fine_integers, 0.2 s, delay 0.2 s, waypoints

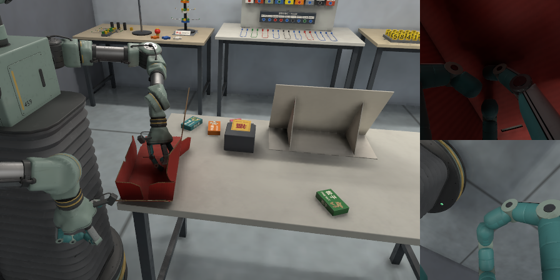R 412 -356 827, 0 11 -99, 8 -99 -11, 68, tips 0 -111 126, 8 -2 120, -7 -2 119. L 497 36 796, 11 -38 -92, -99 -11 -7, 10, tips 0 -2 145, 16 -9 108, -17 -10 109. Base. Camera 808 -880 1469, -12 86 -50, 99 15 1
41219,-35569,82717,-30304,-1271,3,6841,0,-11147,12601,785,-184,11994,-684,-181,11920,49710,3605,79625,21380,-19381,5074,1036,0,-167,14503,1629,-918,10814,-1650,-977,10872,0,0,0

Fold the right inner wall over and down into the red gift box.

41280,-35572,82674,-30325,-1232,26,5791,0,-10297,13351,1085,461,13194,-1035,514,13169,49109,3477,78131,21382,-19284,4725,2906,0,3002,15646,1611,-940,10861,-1627,-950,10898,13,8,8
